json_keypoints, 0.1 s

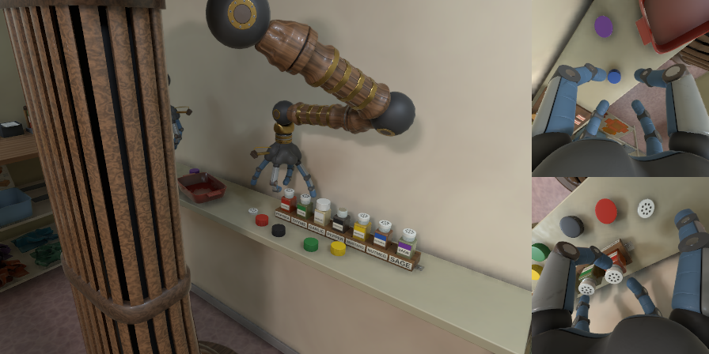R 496 -54 977, 0 0 -100, 97 24 0, 42, tips 0 -31 162, 119 0 176, 0 31 162, -120 0 175. L 441 559 1035, 0 0 -100, 0 -100 0, 75, tips 0 47 179, 47 0 179, 0 -47 179, -47 0 179. Base. Camera -485 -783 1531, 71 59 -39, 64 -77 1
{"right": {"points": [495.3, -54.6, 1097.4, 465.3, -61.8, 977.3, 525.8, -46.8, 977.4], "thumb": [0.0, -31.1, 162.4], "index": [119.3, -0.3, 175.6], "middle": [-0.2, 30.9, 162.0], "ring": [-119.6, 0.4, 175.3]}, "left": {"points": [440.5, 559.6, 1155.3, 441.0, 511.9, 1035.4, 441.1, 606.7, 1035.2], "thumb": [0.0, 47.1, 179.1], "index": [47.1, 0.0, 179.1], "middle": [0.0, -47.3, 179.1], "ring": [-47.1, 0.0, 179.1]}, "base": [0.0, 0.0, 0.000]}

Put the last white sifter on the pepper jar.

{"right": {"points": [473.1, -8.7, 1100.3, 440.2, -13.1, 980.3, 506.4, -3.8, 980.4], "thumb": [0.0, -33.1, 162.6], "index": [137.7, -0.3, 163.8], "middle": [-0.2, 33.4, 162.2], "ring": [-135.4, 0.0, 165.9]}, "left": {"points": [440.7, 560.1, 1154.9, 441.2, 512.4, 1035.0, 441.3, 607.2, 1034.8], "thumb": [0.0, 47.2, 179.1], "index": [47.2, 0.0, 179.0], "middle": [0.0, -47.4, 179.1], "ring": [-47.2, 0.0, 179.0]}, "base": [0.0, -0.1, 0.000]}
